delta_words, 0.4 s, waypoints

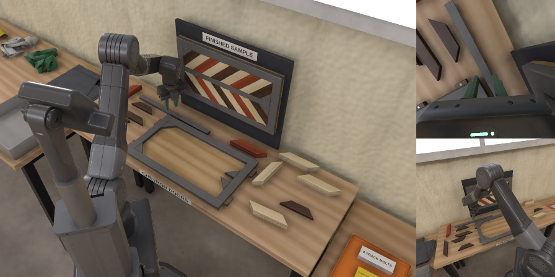R -170 1065 1283, -8 99 15, 88 0 48, 32. Base. Camera 1124, -1 70 71, 100 1 0

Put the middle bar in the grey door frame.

R right 2 down 2 near 2 tipnear 6 ccw 21 tipright 6 B500500500
